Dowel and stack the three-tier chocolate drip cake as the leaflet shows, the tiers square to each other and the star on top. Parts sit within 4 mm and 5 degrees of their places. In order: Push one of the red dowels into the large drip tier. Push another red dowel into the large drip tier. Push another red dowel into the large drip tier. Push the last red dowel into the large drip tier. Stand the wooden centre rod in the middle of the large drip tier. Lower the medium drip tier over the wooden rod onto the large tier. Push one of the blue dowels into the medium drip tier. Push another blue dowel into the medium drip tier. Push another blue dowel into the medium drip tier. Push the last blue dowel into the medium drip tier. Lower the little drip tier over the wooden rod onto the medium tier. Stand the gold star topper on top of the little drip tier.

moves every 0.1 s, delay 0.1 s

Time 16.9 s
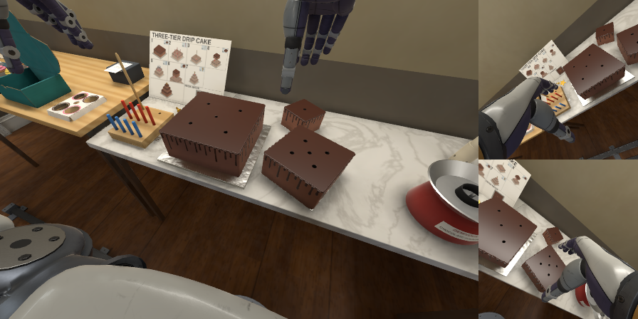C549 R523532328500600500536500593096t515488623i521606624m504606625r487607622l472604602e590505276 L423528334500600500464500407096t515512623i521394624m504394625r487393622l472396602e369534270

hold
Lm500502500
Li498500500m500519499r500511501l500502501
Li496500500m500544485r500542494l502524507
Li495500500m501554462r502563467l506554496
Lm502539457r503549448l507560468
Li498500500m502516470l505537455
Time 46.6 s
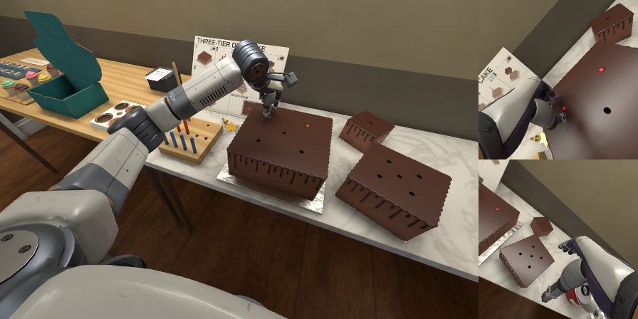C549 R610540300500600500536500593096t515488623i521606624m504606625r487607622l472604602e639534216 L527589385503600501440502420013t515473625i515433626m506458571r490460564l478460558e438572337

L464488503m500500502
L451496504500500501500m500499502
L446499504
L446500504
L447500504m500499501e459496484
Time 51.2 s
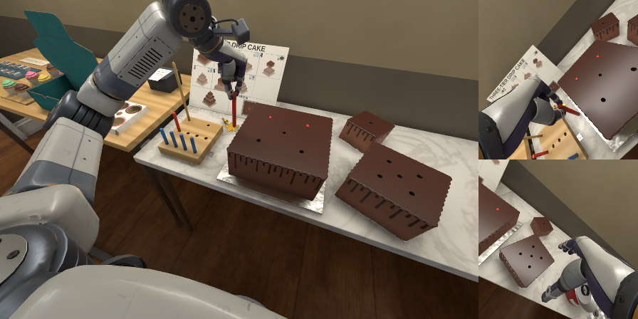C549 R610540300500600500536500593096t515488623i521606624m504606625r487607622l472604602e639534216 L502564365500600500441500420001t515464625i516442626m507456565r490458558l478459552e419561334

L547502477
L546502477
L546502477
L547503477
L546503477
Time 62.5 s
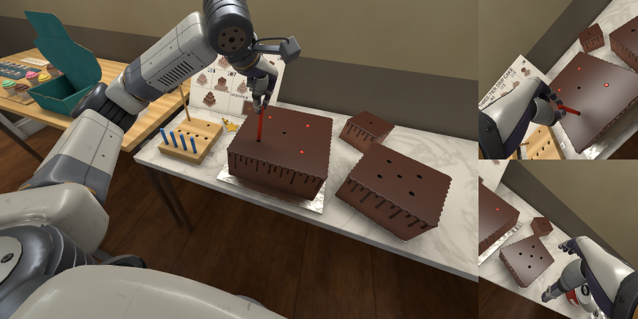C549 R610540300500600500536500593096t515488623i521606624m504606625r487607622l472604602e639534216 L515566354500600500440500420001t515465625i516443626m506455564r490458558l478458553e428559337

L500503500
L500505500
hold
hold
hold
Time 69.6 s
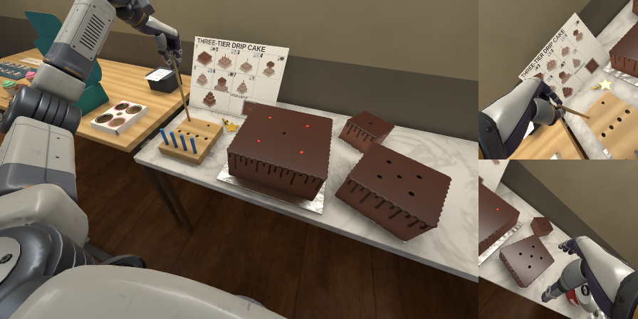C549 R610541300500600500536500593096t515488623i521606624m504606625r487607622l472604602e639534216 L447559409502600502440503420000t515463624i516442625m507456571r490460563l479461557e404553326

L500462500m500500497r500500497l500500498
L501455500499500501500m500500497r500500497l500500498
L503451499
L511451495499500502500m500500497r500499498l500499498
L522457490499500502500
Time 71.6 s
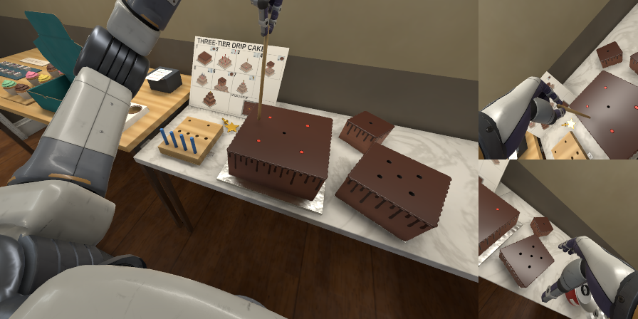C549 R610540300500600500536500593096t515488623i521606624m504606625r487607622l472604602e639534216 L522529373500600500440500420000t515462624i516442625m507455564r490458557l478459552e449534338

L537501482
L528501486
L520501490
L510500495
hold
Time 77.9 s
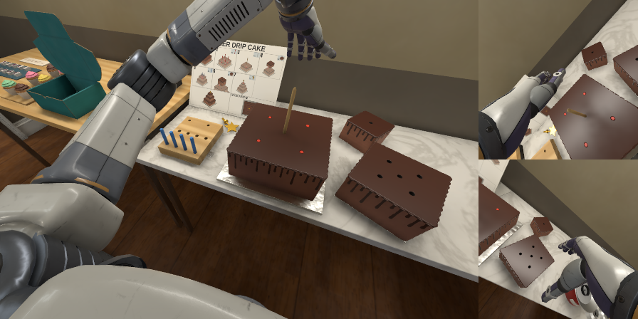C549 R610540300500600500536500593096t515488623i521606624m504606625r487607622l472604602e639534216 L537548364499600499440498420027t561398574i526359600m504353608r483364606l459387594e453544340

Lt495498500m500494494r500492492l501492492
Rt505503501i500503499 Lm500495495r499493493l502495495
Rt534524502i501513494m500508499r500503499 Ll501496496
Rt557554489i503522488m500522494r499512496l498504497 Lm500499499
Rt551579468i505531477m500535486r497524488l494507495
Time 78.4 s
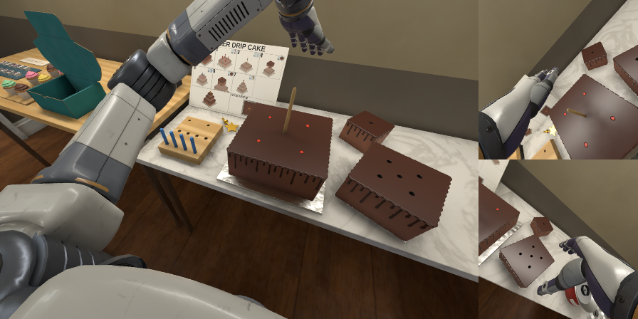C549 R610540300500600500536500593091t551511624i522618619m504617624r487611620l472605602e639534216 L537548364499600499440498420030t556396574i527357597m504347602r482355597l460378585e453544340

Rt513586454i504523481m500531484r496527484l491513489
Rt484564462m501520487l491515486
Rt478534479i501506493m501511490r498510492l494511489
Rt487512493m500506493r499508492
Rt494504499i501504495r499506493l498504496
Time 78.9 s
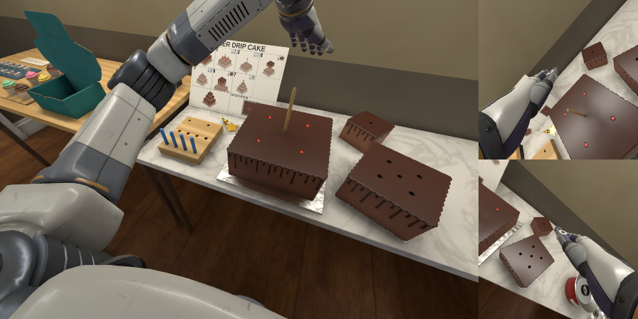C549 R610540300500600500536500593028t559602575i526638603m505652604r483641602l462618591e639534216 L537548364499600499440498420030t556396574i527357597m504347602r482355597l460377585e453544340

R500498500m500502498l498505494 L500498500
R500492500l499504495e500492500 L500492500e500492500
R500484500i500504496e500483500 L500484500e500483500
R500477500t500500499e500478500 L500477500e500477500
R500475499i500503496e500477501 L500474499e501476500
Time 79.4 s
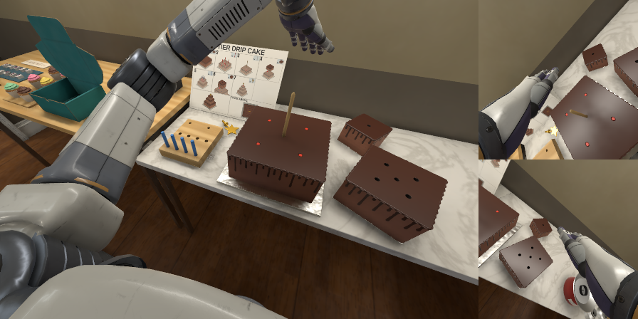C549 R610539300500600500536500593029t556604575i526641600m504654602r482645597l461620589e638534216 L537548364499600499440498420030t556396574i527357597m504347602r482355597l460377585e453544340

R500475500i500503496e500477501 L500475500e501477500
R500477500e500477501 L500477500e500477500
R500478500i501503496e500478500 L500478500e500478500
R500480500e500479499 L500480500e500479500
R500486500e501482497 L500486500e498484500
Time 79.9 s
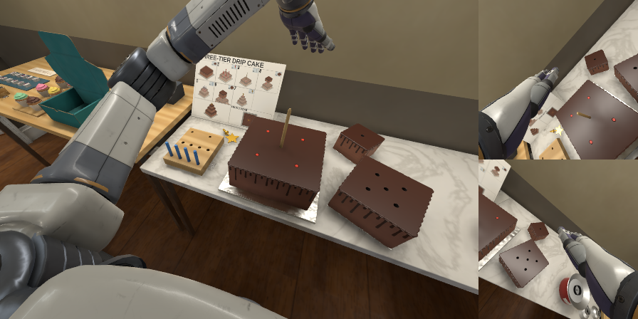C549 R610539300500600500536500593029t556604574i527641600m504654602r482645597l461620589e638533217 L537547364499600499440498420030t556396574i527356597m504347602r482355597l460377585e453544340

hold
hold
hold
hold
hold
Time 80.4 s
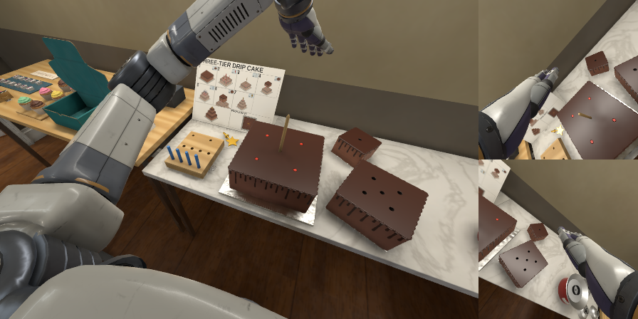C549 R610541300500600500536500593029t556604574i527641600m504654602r482645597l461620589e639534216 L537549364499600499440498420030t556396574i527356597m504347602r482355597l460377585e453545339

B500500498
B500497489
B499492473
B500486456
B501482443
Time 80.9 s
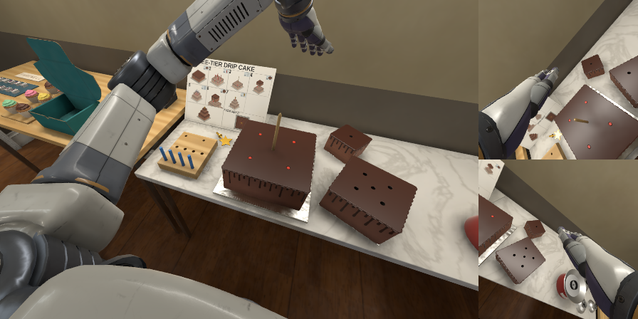C549 R610540300501600500536500593029t556604574i527641600m505654602r482645597l461620588e640534216 L537549364500600498440498420030t556396574i527356597m504347602r482355597l460377585e454545339

B501481437
B502481437
L498499500 B503484445
B503488457
B502492473
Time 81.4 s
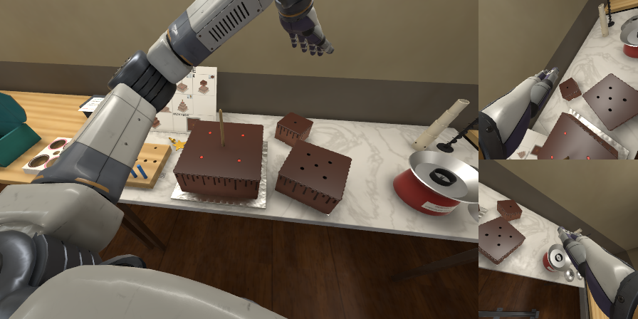C549 R610541300500600500536500593029t556604574i527641600m504654602r482645597l461621588e638534216 L537548364499600499440498420030t556396574i527356597m504347602r482355597l460377585e452545340

hold
hold
hold
hold
hold
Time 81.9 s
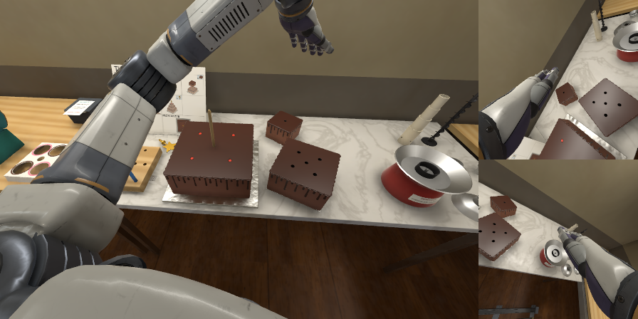C549 R610540300500600500536500593029t556604574i527641600m505654602r482645597l461621588e639534216 L537549364499600499440498420030t556396574i527356597m504347602r482355597l460377585e453545339

hold
hold
hold
hold
hold
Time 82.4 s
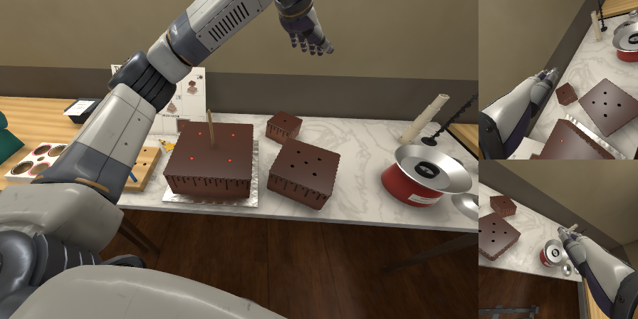C549 R610540300500600500536500593029t556604574i527641600m505654602r482645597l461621588e639534216 L537549364499600499440498420030t556396574i527356597m504347602r482355597l460377585e453545340

R498504503501502504500 L501503499498497498500
R495509506501505508500 L501507499495494496500
R491514509501508511500 L500510499492492494500
R489517511502509514500 L500512499490490493500
R488518512503510515500 L500514498489489492500
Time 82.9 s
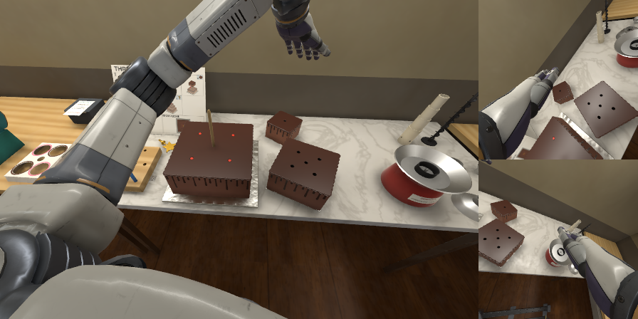C549 R606546304484599503545505589029t556604574i527641600m505654602r482645597l461621588e639536217 L537552363508599488450494414030t556396574i527356597m504347602r482355597l460377585e452549340

R489518512503511515500 L500513498489488491500
R489518512502510515500 L500513498490488492500
R488519512502510516500 L500514497490489492500
R488519512503511516500 L500514497489489492500
R488519511503511515500 L500515498489488492500
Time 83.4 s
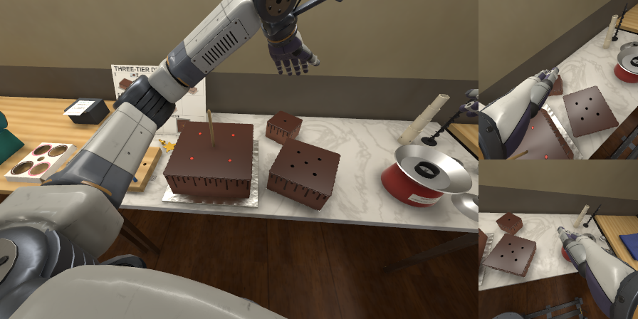C549 R598556311458590513559516579029t556604574i527641600m505654602r482645597l461621588e640541217 L538560361528592473468482407030t556396574i527356597m504347602r482355597l460377585e448558340

R488519511502510515500l500500499 L500514497489489491500
R488519511502510515500 L500514497489489491500
R488519511503510516500l500499500 L500514497489488492500
R488519511503510516500l499503496 L500515497489488492500
R488520511502511515500 L500515497489489492500
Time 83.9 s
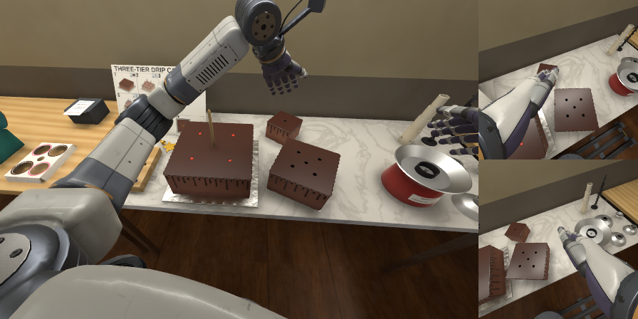C549 R591565318438574527566531568029t556604574i527641600m505654602r482645597l461619590e640546216 L539567359549579464484467407030t556396574i527356597m504347602r482355597l460377585e444569338

R487520511502511515500 L500515497490489492500
R487519512503510516500e500505500 L500515497490489492500
R487519511503510515500 L500515496489488492500
R487519511502511515500 L500515496489488491500e489518493
R487520511502511515500 L501514496489489491500
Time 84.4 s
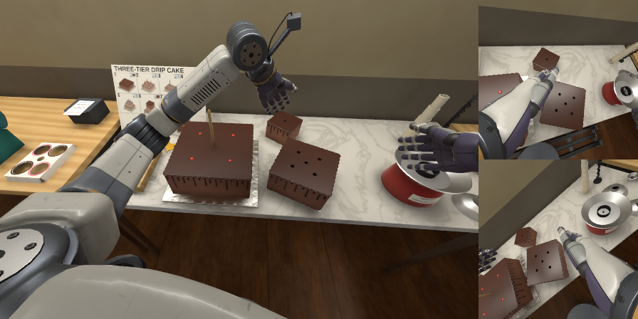C549 R583575324427553543567548556029t556604574i527641600m505654602r482645597l461620588e641550217 L540574357568563462498451413030t556396574i527356597m504347602r482355597l460377585e440579335

R487520511503510516500 L500515496489489492500
R486520511503510516500 L500515496489489492500
R487520511502511515500 L501515496490488492500
R487519510502510514500 L501515495490488492500
R489515508502508512500 L501515496490489492500
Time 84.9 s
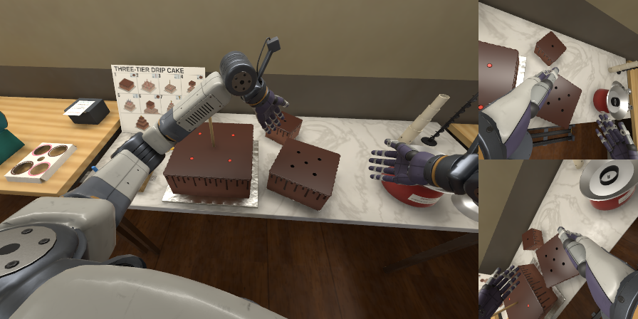C549 R576585331425529559561564547029t556604574i527642600m505654602r482645597l461621588e640556221 L541582355584544469506434425030t556396574i527356597m504347602r482355597l460377585e435590330

R492510506501506508500 L500514496490490492500
R496505503500503504500 L500511496492492493500
R499502501500501502500i500503496 L500507497494494495500
L500504499
L501502499499499500500
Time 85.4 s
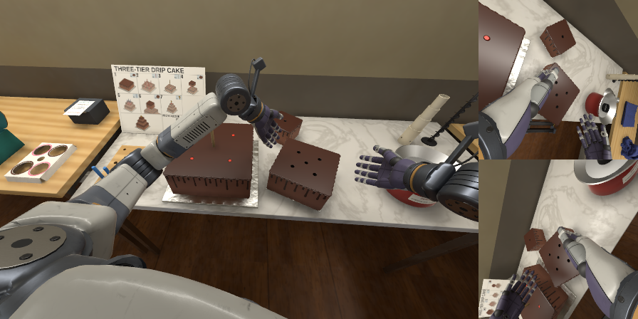C549 R574588333426522563558569544029t556604574i527642599m504654602r482645597l460621588e640559223 L541586354592531475508424435030t556396574i527356597m504347602r482355597l460377585e433597325

Ri500503496 L501500500
hold
R500501500 L500501500
R499509501 L500509500
R499519502i500502498 L501519501
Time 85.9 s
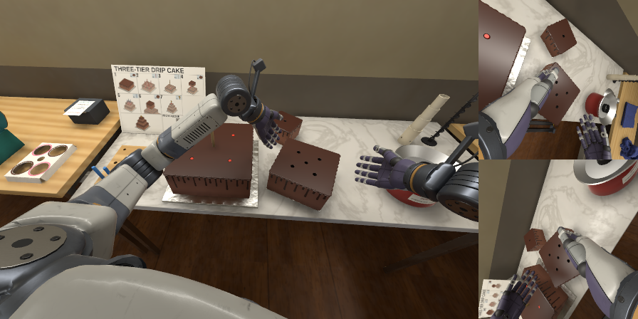C549 R574589333426522563558569544029t556604574i526642599m505654602r482645597l460621588e640559223 L541588354592531476508424436030t556396574i527356597m504347602r482355597l460377585e433598325

R499529502i501503496 L502529502
R499535503i500502497 L502535502
R499537503i500502497e498514505 L501537501
R499535503i500502497e497514506 L501536501
R499528502i500502498e497512505 L501528501
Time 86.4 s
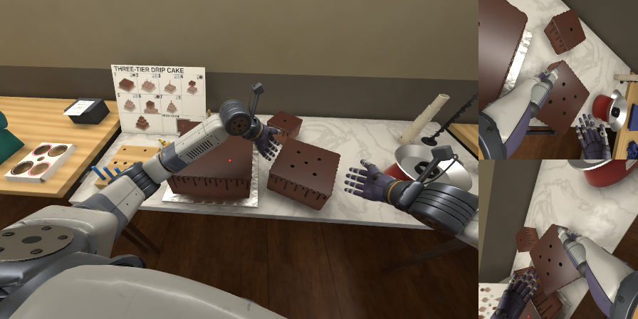C549 R573607334426522563558569544029t556604574i526642598m505654602r482645597l460621588e639567226 L542605354592531475508424436030t556396574i527356597m504347602r482355597l460377585e431605319

R499521501 L501521500501500499500
R500511501i501502497 L504514495503501496500
Ri501502497 L507509489506502494500
Ri500500499 L506506488507502493500
Ri500499501 L505506489507503492500i500501501r500499499
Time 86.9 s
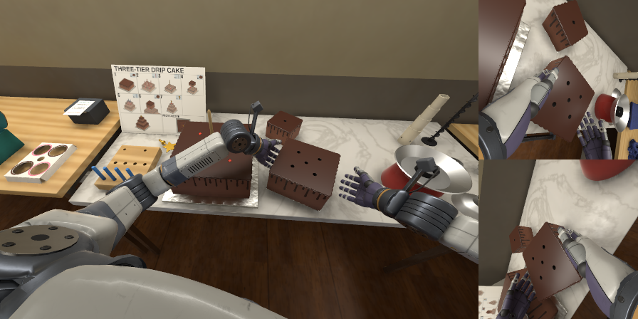C549 R573612335426522563558569544031t556604574i527645595m505654602r482645597l460621588e638569227 L544613352593526476502429430032t556396574i527355595m504344599r482353596l460377585e428611313

R498503501 L505504491504503494500m500503504
R495505504 L507502494i499503504
R490504507 L513501493i499503504r500502502e506501501
R485502508 L519500489i499504505m500505506
R483501509l500499500 L523500486r500503503
